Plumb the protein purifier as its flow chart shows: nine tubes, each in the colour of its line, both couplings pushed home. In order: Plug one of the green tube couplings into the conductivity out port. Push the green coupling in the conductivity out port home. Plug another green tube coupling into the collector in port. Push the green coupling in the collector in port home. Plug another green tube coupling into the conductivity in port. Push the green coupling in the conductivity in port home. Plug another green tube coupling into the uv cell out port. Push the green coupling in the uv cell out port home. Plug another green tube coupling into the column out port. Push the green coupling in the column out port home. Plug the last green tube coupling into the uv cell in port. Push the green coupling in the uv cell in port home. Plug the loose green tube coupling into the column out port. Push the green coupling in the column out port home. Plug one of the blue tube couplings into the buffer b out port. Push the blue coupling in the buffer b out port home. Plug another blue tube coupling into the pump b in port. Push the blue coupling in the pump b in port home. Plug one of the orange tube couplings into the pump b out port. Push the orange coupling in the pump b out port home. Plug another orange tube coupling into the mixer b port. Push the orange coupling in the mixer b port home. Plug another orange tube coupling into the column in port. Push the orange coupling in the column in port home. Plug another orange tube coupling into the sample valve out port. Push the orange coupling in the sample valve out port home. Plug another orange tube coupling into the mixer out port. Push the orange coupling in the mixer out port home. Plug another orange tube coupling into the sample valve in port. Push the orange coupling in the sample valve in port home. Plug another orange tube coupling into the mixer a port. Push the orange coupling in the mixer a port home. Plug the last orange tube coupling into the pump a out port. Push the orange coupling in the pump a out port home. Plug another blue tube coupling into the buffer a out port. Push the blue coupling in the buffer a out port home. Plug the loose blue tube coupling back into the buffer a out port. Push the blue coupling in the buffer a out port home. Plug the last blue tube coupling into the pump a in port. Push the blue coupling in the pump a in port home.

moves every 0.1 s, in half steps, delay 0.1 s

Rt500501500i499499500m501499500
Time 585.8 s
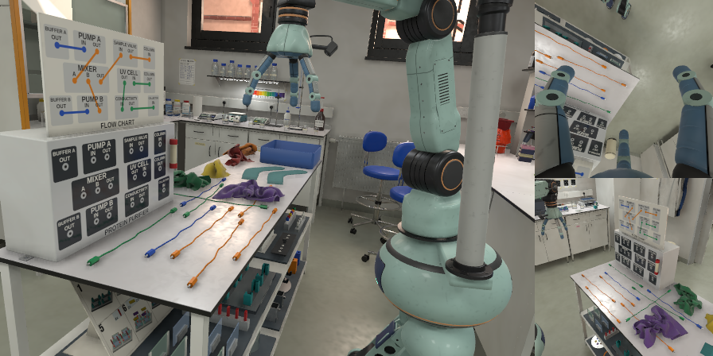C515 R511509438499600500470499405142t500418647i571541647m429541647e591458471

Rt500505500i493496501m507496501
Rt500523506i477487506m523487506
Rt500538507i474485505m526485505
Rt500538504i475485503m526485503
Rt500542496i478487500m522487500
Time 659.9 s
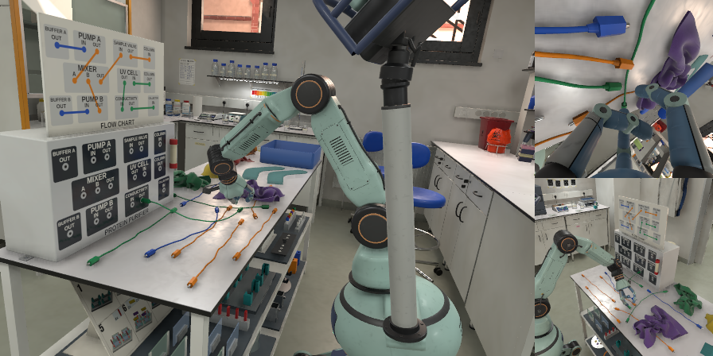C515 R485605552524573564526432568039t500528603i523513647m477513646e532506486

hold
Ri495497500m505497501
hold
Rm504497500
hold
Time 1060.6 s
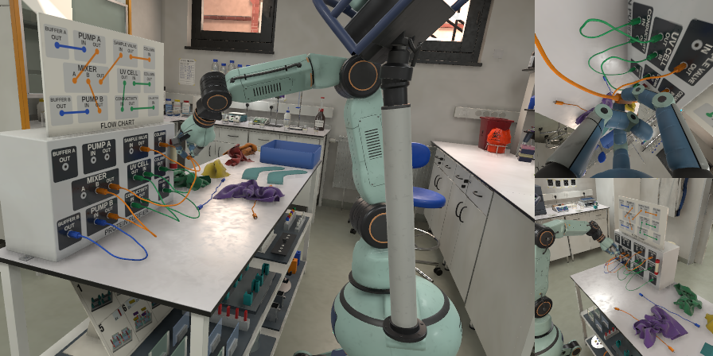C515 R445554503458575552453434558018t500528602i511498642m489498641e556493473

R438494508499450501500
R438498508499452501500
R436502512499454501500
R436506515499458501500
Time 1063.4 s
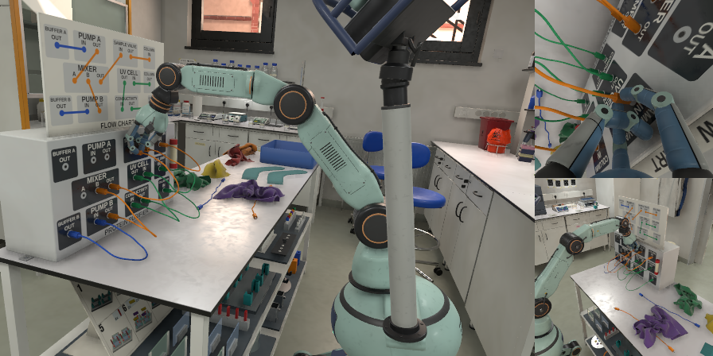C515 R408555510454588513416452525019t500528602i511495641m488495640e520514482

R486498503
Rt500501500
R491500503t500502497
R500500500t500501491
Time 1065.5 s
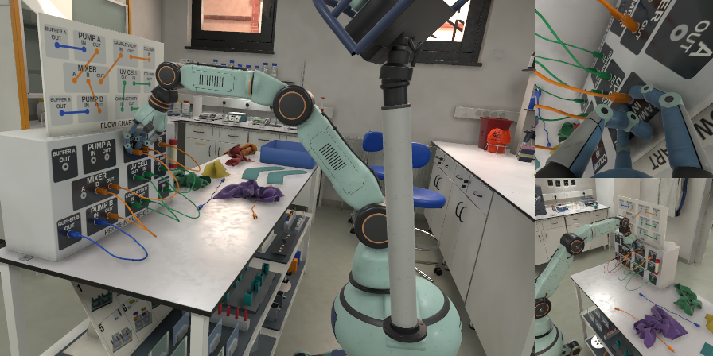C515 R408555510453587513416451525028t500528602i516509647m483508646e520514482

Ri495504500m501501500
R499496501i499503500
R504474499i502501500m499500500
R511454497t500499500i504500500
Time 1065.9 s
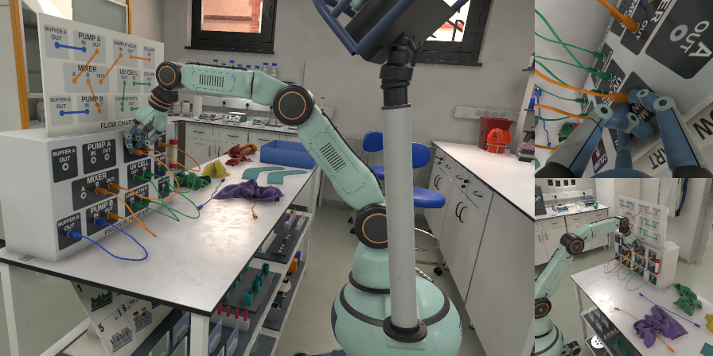C515 R408554510453587513416451525025t500529603i510509647m484509647e520514482

R518458496499502501500t500495504i505501500m496502500
R520472494497504506500t500476526i511504500m491506500
R523480494494510514500t500471532i508503500m494504500
R524484493490516521500t500469529m499501500
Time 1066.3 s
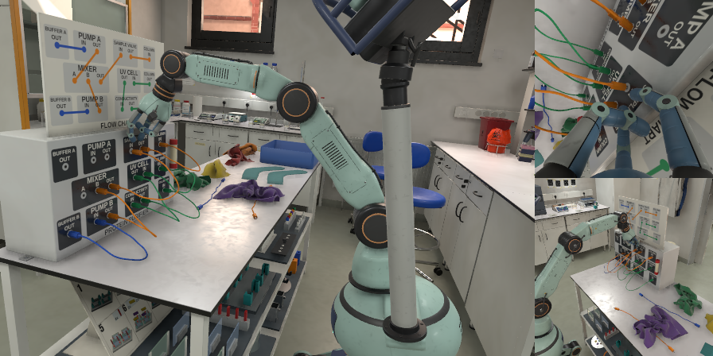C515 R411546509452586513418450527026t500521612i516511647m480511647e524511482

R527482493487520527500t500473519i501500500
R525484494486522531500t500479511
R525486494483524534500t500486506
R523490494481524535500m501500500
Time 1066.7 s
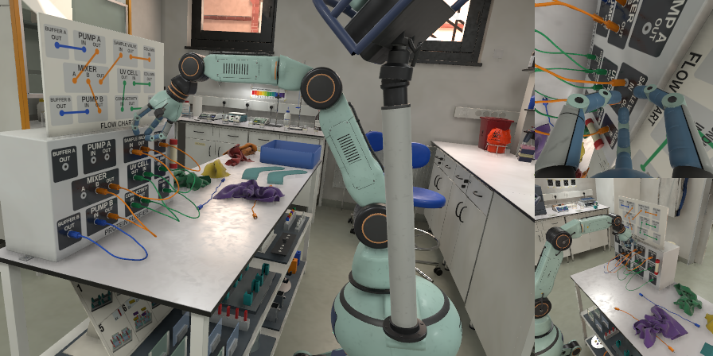C515 R416542508438577514433439542028t500484644i521512647m478512647e538501479

R518498496480526539500t500497501
R510510496476528544500
R497520500471528545500
R484526504470528547500
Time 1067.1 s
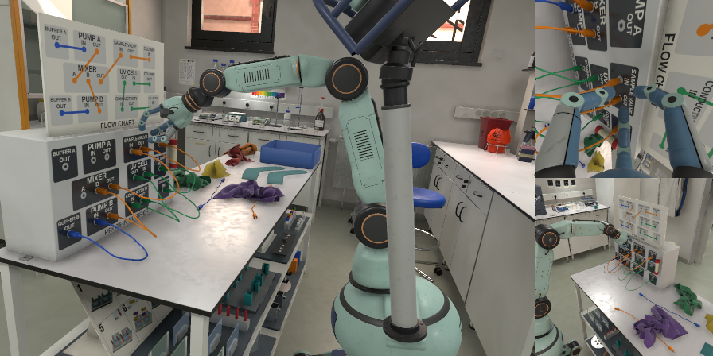C515 R419542507420558517463432563032t500477646i521512647m479512647e552495476

R476536507467528552500t500499501
R476540504467526552500
R477544506473520541500t500499500
R479546504481514527500
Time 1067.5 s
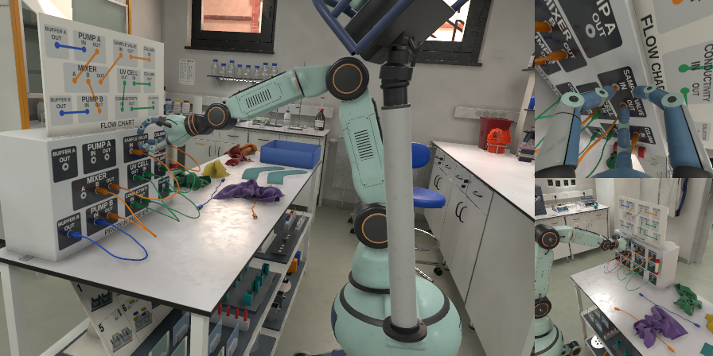C515 R414548508408532523501443582032t500476647i521512647m479512647e550496476

R484538501490508513500
R492530500497502503500
R497516500
R499506501
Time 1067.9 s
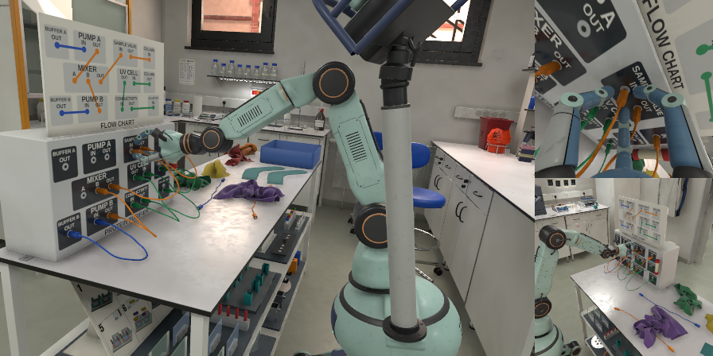C515 R411556509406523527513452587032t500476647i521512647m479512647e543499477

hold
hold
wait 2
R499500501t500505500i495497500m505497500
R497500503
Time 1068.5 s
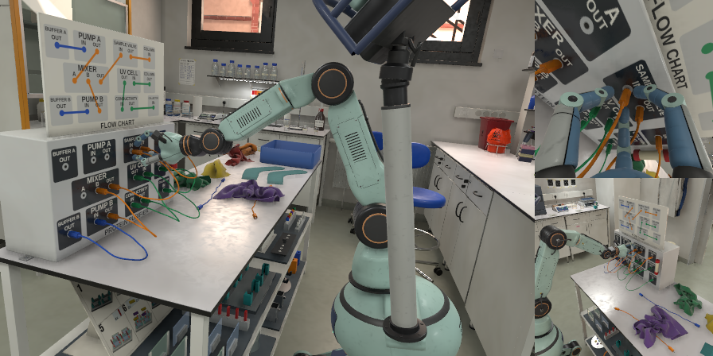C515 R411557509406523527513452587032t500476647i521512647m479512647e542499477

R497500503t500505500i495497500m505497500
Rt500505500i495497500m505497500
Rt500505500i495497500m505497500
Rt500505500i495497499m505497499
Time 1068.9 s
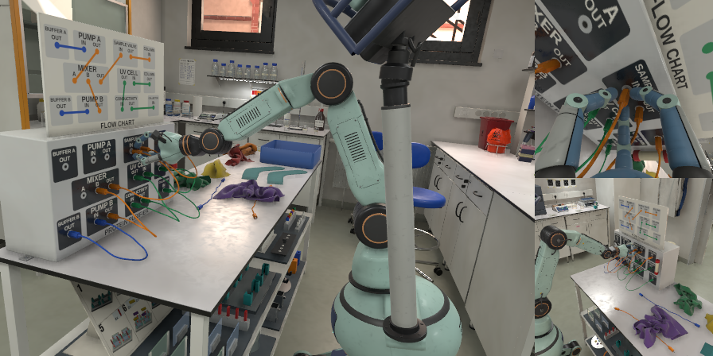C515 R410557509406523527513452587020t500482647i515509647m485509647e542499477

R497500500t500505500i494497499m506497499
Rt500503500i495497500m501500500
Rt500507496i492495495m509495495
Rt500522487i474485480m528484480
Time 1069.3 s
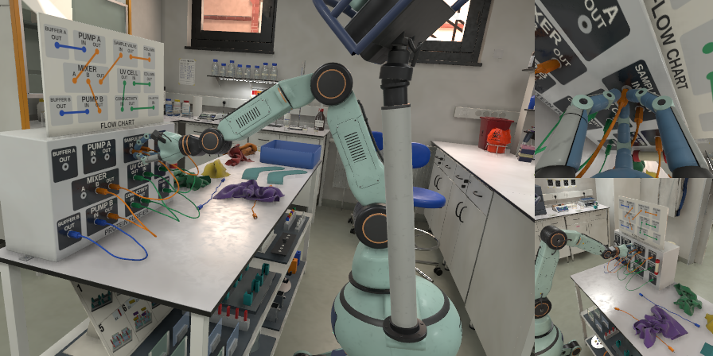C515 R410557509406523527513452587011t500486647i511506647m488507648e542499477

R496502501t500533476i462478462m539477462
Rt500528482i467481471m534480471
R493502501t500529481i467480470m535480469
R489502503t500531477i464479464m538478463
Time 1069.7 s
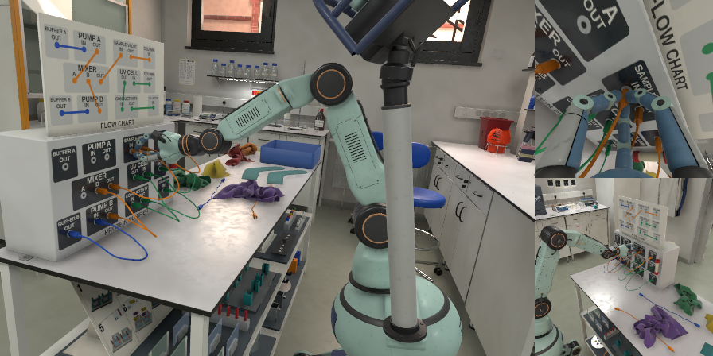C515 R410557510406523527513452587007t500488646i509505646m489506646e542499478

R484502504t500534474i461477458m540476458
R480504506t500535472i460476456m542476455
R477504506t500535473
R476506507
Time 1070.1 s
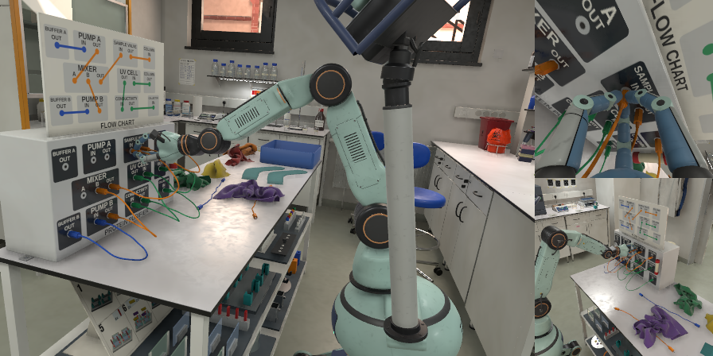C515 R409556510406523527513452587006t500489645i508506645m489507646e540500478

R480506506
hold
hold
R490504504
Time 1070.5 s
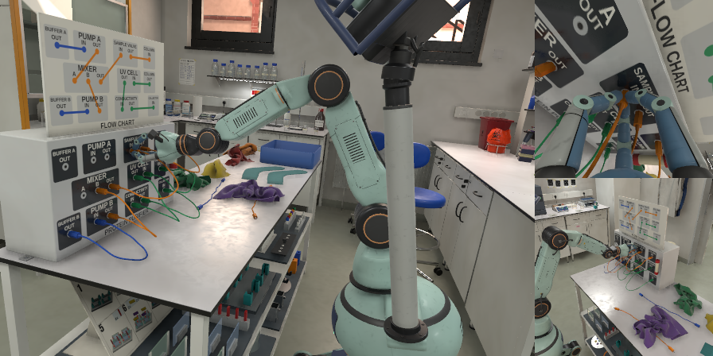C515 R408556510406523527513452587006t500489645i508506645m490506646e540500478

R497504500
R500504500
R503502500
R503502500500500497500
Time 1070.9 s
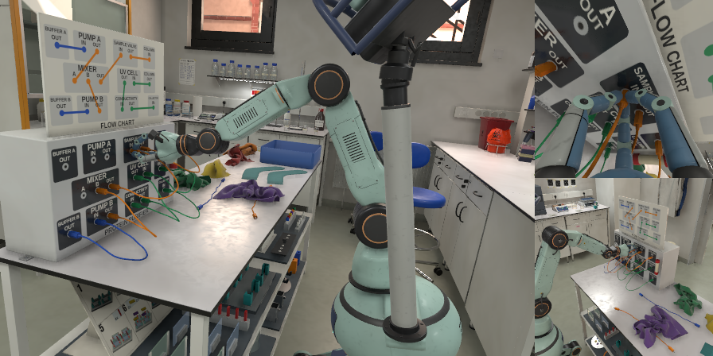C515 R408556510406523527513452587006t500489645i509506645m490507646e540500478

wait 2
Rt500534474i461476457m541476456
Rt500525482i469481471m532480470
Rt500505495i491494492m510493491
Rt500489501i510505501m492504500
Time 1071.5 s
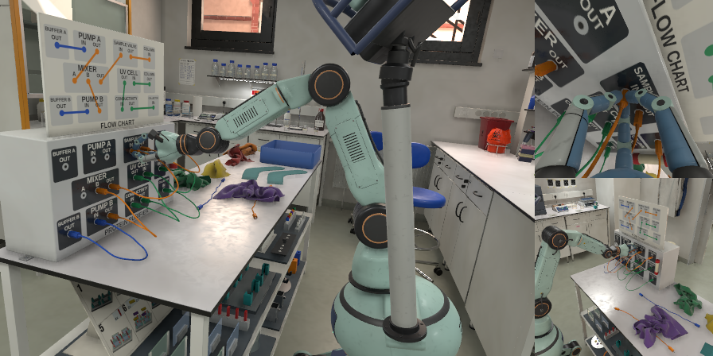C515 R408556510407523527513452587007t500489645i509506646m490507646e541500478

Rt500487501i512507501m489506500
Rt500487502i513507502m488506502
Rt500495501i507504501m493504501
R500500500i502501500m498501500
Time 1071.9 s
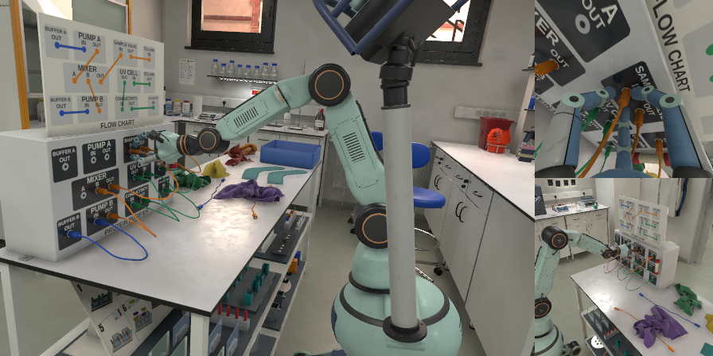C515 R409557510407524527513452587030t500476646i519511646m481511646e541500478

R503496500i499500500m501500500
R516478496500500503500t500501500
R533458490504498504500
R559454483517492492500
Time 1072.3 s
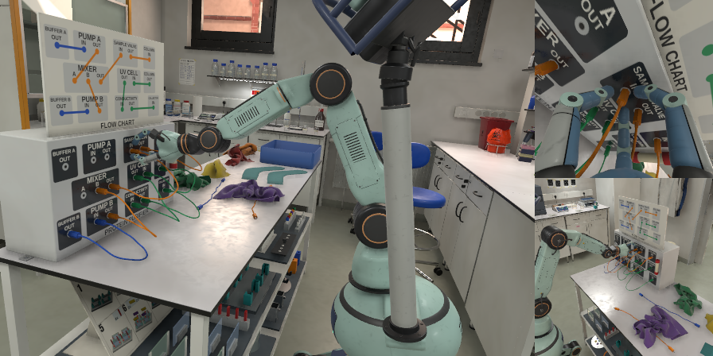C515 R410555510406523527513452587033t500475647i521512647m479512646e543499477

R581464479533488476500
R586478479540484469500
R578492482541480468500
R572502491541480465500
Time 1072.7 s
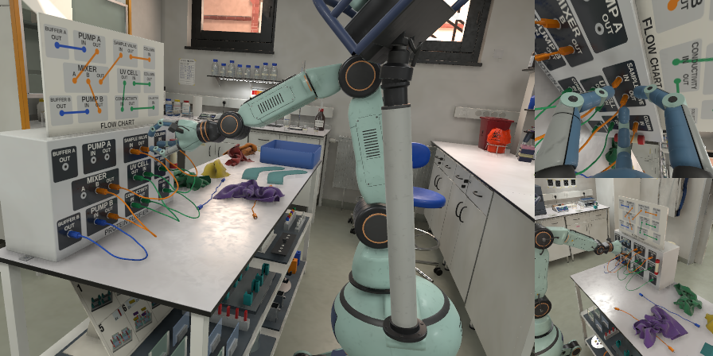C515 R425547505408530525499434575032t500476647i521512647m479512646e560493474

R569506499541480465500
R566510507540478463500
R564514516541476462500
R558516522541474462500
